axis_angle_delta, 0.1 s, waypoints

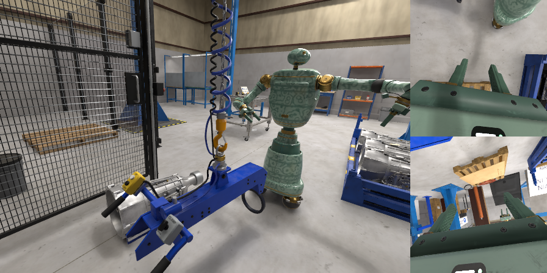R 485 -107 874, 7 84 -54, -100 9 1, 100. L 361 618 959, -3 -34 -94, -100 10 0, 45. Base. Camera 1801 564 1160, -71 -64 -29, -68 73 3

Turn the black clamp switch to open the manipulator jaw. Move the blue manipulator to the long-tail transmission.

right position: 0.0 0.0 0.0; rotation: -0.70 0.71 0.03 0.5
left position: 0.0 0.0 0.0
base: 3.2 9.7 0.0
